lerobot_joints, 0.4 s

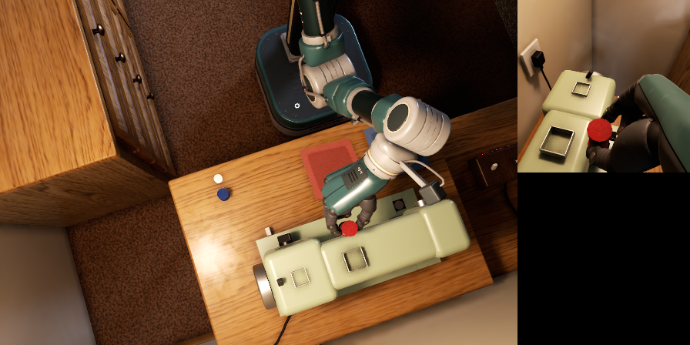R joints 37 -2 -6 111 134 114 -101, 579 -241 326, 54 -6 -84, -7 -100 2, 10, tips 15 28 124, 15 64 126, 6 44 69, -10 41 61, -22 40 55. Torso joints 734. Camera 552 -387 1120, -14 4 -99, 32 95 -1
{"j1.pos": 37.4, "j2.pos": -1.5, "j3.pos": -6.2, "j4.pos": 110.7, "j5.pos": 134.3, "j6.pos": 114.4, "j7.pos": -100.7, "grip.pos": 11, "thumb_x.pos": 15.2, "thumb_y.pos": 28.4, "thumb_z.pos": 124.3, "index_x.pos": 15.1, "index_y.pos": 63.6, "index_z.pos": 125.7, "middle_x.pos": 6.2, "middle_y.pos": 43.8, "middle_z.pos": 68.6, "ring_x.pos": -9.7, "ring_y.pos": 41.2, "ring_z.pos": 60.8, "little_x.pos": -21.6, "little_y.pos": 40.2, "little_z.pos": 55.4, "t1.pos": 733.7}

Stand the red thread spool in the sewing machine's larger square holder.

{"j1.pos": 40.3, "j2.pos": -1.8, "j3.pos": -6.0, "j4.pos": 104.2, "j5.pos": 135.5, "j6.pos": 111.7, "j7.pos": -97.9, "grip.pos": 0, "thumb_x.pos": 15.4, "thumb_y.pos": 33.1, "thumb_z.pos": 123.4, "index_x.pos": 15.4, "index_y.pos": 59.3, "index_z.pos": 124.7, "middle_x.pos": 6.1, "middle_y.pos": 43.7, "middle_z.pos": 68.7, "ring_x.pos": -9.8, "ring_y.pos": 41.2, "ring_z.pos": 61.0, "little_x.pos": -21.4, "little_y.pos": 40.2, "little_z.pos": 55.4, "t1.pos": 733.7}
